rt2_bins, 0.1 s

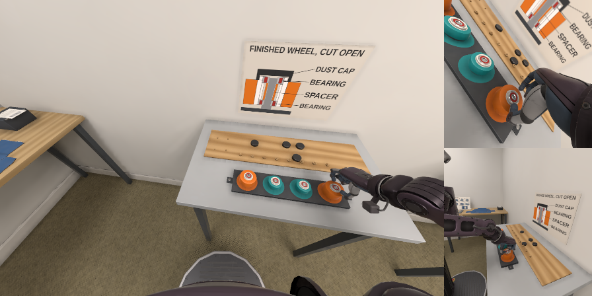R 358 -379 910, 8 -2 -100, 98 18 8, 19, tips 14 17 91, 14 61 91, 5 36 58, -8 33 50, -19 35 45. Base. Camera 128 -3 1362, 66 1 -75, 1 -100 0

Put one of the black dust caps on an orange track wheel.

0 128 128 130 128 130 128 196 128 128 128 128 128 128 128 128 129 128 128 128 128 128 128 128 128 128
